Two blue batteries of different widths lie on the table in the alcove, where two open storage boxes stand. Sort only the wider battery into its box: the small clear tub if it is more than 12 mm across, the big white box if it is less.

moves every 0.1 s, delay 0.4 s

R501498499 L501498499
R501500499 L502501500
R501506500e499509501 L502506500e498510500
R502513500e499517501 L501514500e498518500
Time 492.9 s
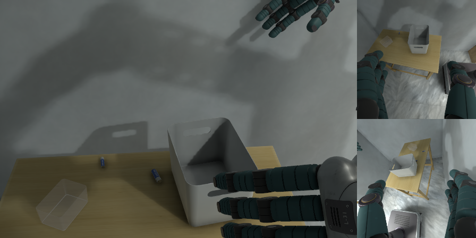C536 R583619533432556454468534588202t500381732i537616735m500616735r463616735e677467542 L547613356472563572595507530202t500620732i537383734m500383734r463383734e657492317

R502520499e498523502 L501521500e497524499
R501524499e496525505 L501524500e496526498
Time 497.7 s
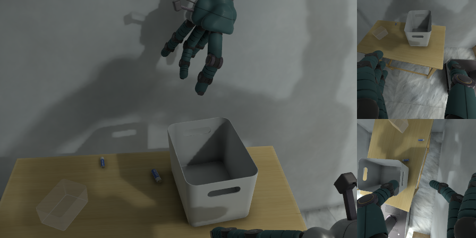C536 R506646500469592474467515593100t500426732i537664707m500554734r463664707e635509524 L546644356472563572595507531202t500620732i537383734m500383734r463383734e657521318

R467517473507498495500t500512500
R473522470507498496500t500512500m500499500
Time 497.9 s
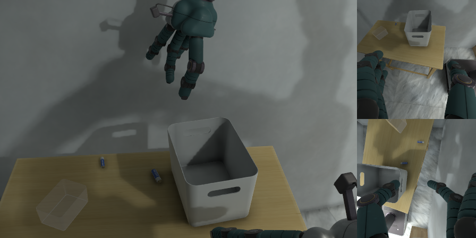C536 R498647497474594478466513593090t500430732i537664707m500548735r463664707e623516517 L547644356472563572595507531202t500620732i537383734m500383734r463383734e658521318

R479528466507498496500t500504499i500499501m500492498r500499501
R486533463506498495500t500501500i500499500m500499500r500499500
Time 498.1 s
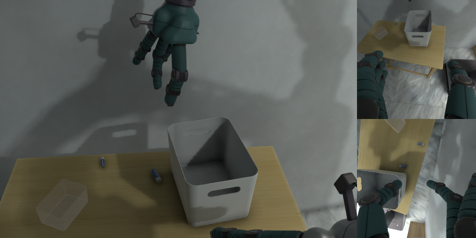C536 R487650492482597484465509593080t500439732i537664707m500546735r463664707e612524509 L547644356472563572595507531202t500620732i537383734m500383734r463383734e658521318

R494535465506498496500t500501500m500499500
R501534469505498497500t500511498i500498502m500489498r500498502
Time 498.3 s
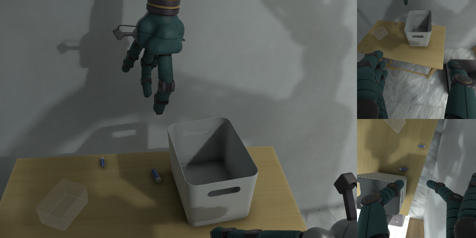C536 R482653487486598487464507593074t500444732i537664707m500546735r463664707e602535501 L546644356472563572595507531202t500620732i537383734m500383734r463383734e658521318

R505530475503498498500t500503500i500505495m500502501r500505495
R506525481502499498500t500501500i500505496m500504501r500505496 L502498500
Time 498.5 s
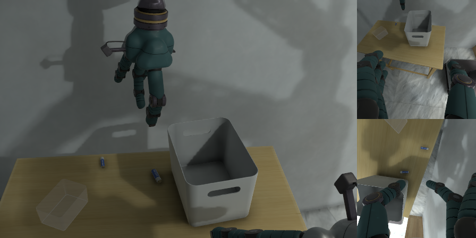C536 R476660478492599493463503593065t500449732i537664707m500542734r463664707e595546492 L547643356472563572595507531202t500620732i537383734m500383734r463383734e658521318

R507521487501499498500t500498501i500506494r500506494
R506515491501499499500
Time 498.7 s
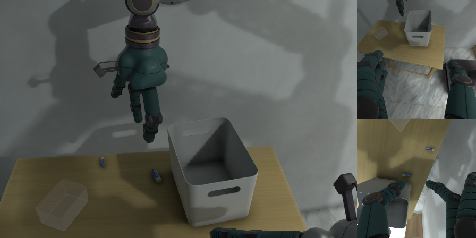C536 R475668471496600498462501592065t500449732i537658712m500543734r463658712e590556484 L546644356472563572595507531202t500620732i537383734m500383734r463383734e658521318

R504507496i500503497r500503497
Rm500501500
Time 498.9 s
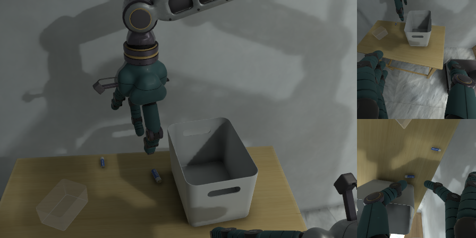C536 R476674466498600500461499592057t500454731i537659711m500539734r463659711e588561479 L547643356472563572595507530202t500620732i537383734m500383734r463383734e658521318

hold
hold
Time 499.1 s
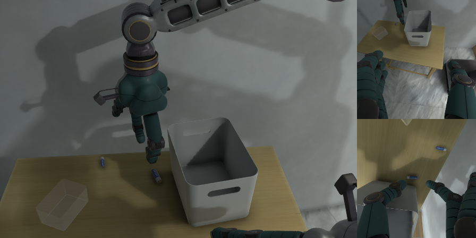C536 R477679463500600501460499592063t500453732i537662708m500544735r463662708e587565476 L547644356472563572595507530202t500620732i537383734m500383734r463383734e658521318

hold
hold
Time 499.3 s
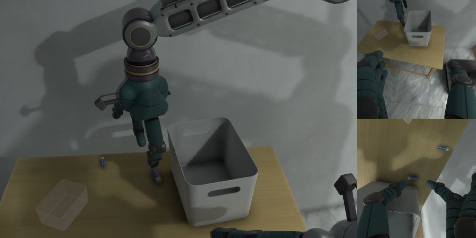C536 R478680462500600502460498592064t500452732i537664706m500544735r463664706e587566475 L547644356472563572595507530202t500620732i537383734m500383734r463383734e658521318

R502497501
R503496502
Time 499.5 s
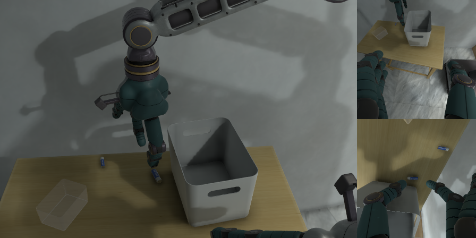C536 R478680463500600501460499592064t500452732i537664706m500545735r463664706e587565475 L547644356472563572595507530202t500620732i537383734m500383734r463383734e658521318

hold
hold
hold
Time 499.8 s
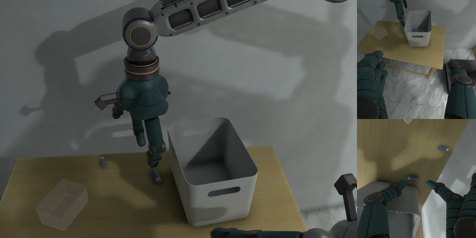C536 R478680463500600501460499592064t500452732i537664706m500545735r463664706e587565476 L547644356472563572595507530202t500620732i537383734m500383734r463383734e658521318

R505505498500500499500
R508513497501501498500
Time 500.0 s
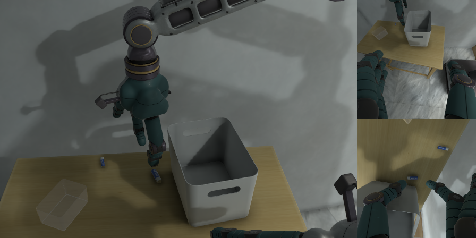C536 R478680463499600501460499592064t500452732i537664706m500545735r463664706e587565476 L547644356472563572595507530202t500620732i537383734m500383734r463383734e658521318

R510521496502501497500
R511525495503501496500
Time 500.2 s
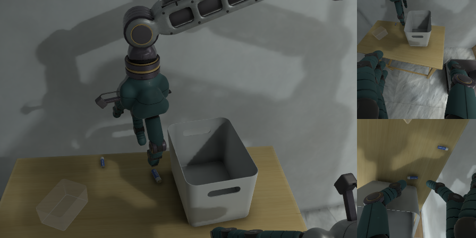C536 R478679463499600501460499592064t500452732i537664706m500545735r463664706e587564476 L547644356472563572595507530202t500620732i537383734m500383734r463383734e658521318

R511526496502500497500
R509524498501500498500
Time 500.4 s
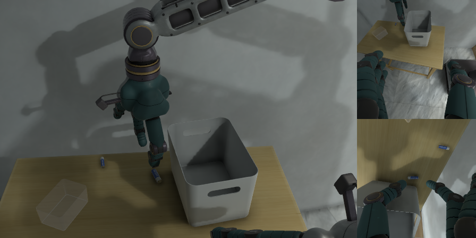C536 R479681462501600501460499592064t500452732i537664706m500545735r463664706e587565476 L547644356472563572595507530202t500620732i537383734m500383734r463383734e657521318

R507519500
R505517500
